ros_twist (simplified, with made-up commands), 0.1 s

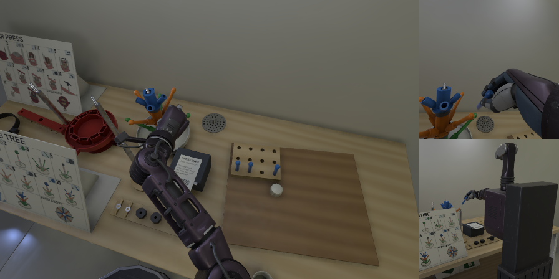R 609 -139 271, 63 42 -65, 77 -41 48, 4, tips 13 30 104, 20 45 105, 5 48 105, -8 36 47, -18 35 43. Base. Camera 256 -389 747, 53 21 -83, 30 -95 -5

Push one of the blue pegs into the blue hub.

twist: {linear: {x: -0.028, y: 0.194, z: 0.034}, angular: {x: -0.11, y: -0.41, z: 0.55}}
gripper: {position: 0.000}
thumb: {thumb_x: -0.005, thumb_y: -0.010, thumb_z: 0.005}
index: {index_x: 0.000, index_y: 0.000, index_z: 0.000}
middle: {middle_x: 0.000, middle_y: 0.000, middle_z: 0.000}
ring: {ring_x: 0.000, ring_y: 0.000, ring_z: 0.000}
little: {little_x: 0.000, little_y: 0.000, little_z: 0.000}
cmd_vel: {linear: {x: 0.000, y: 0.000}, angular: {z: 0.00}}
